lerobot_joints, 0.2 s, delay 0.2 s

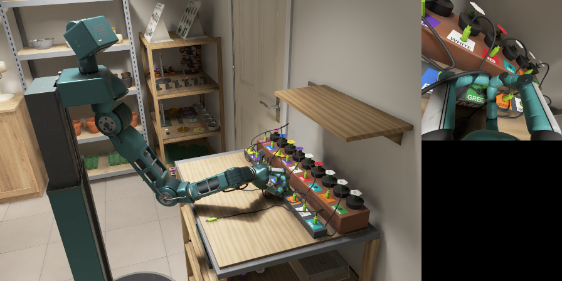R joints 28 24 91 58 -71 42, 683 -176 85, 93 -21 -30, -17 -98 14, 2, tips 0 -14 137, 3 2 137, -9 5 135. Torso joints 595. Base. Camera 115 -1185 808, 23 87 -43, 96 -28 -5
{"j1.pos": 27.7, "j2.pos": 24.5, "j3.pos": 90.8, "j4.pos": 57.7, "j5.pos": -70.8, "j6.pos": 41.6, "grip.pos": 1, "thumb_x.pos": 0.0, "thumb_y.pos": -14.2, "thumb_z.pos": 137.1, "index_x.pos": 2.7, "index_y.pos": 1.6, "index_z.pos": 136.9, "middle_x.pos": -9.3, "middle_y.pos": 5.4, "middle_z.pos": 135.1, "t1.pos": 594.9, "forward.pos": 0.0, "left.pos": 0.0, "turn_left.pos": 0.0}

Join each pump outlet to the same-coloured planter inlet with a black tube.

{"j1.pos": 28.0, "j2.pos": 24.4, "j3.pos": 92.6, "j4.pos": 58.0, "j5.pos": -71.2, "j6.pos": 42.2, "grip.pos": 0, "thumb_x.pos": 0.0, "thumb_y.pos": -1.3, "thumb_z.pos": 128.4, "index_x.pos": -13.4, "index_y.pos": -7.5, "index_z.pos": 122.3, "middle_x.pos": 3.9, "middle_y.pos": -1.7, "middle_z.pos": 125.1, "t1.pos": 594.7, "forward.pos": 0.0, "left.pos": 0.0, "turn_left.pos": 0.0}
